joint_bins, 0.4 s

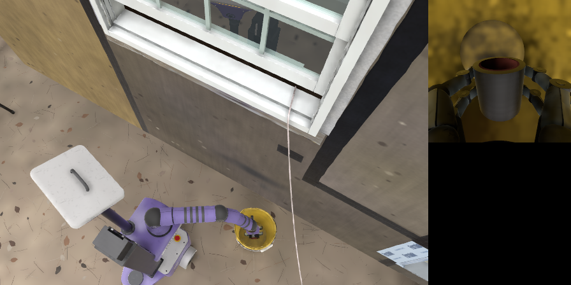R joints 54 86 -7 64 16 23 -11, 378 -513 148, 7 -12 -99, 53 -84 14, 67, tips 18 -42 147, 18 41 147, -18 41 147, -18 -42 147. Torso joints 126. Camera -104 -567 2676, 34 24 -91, 52 -86 -3

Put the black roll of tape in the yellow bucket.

129 173 125 73 128 138 135 105 128 128 128 128 128 128 128 128 128 128 128 128 128
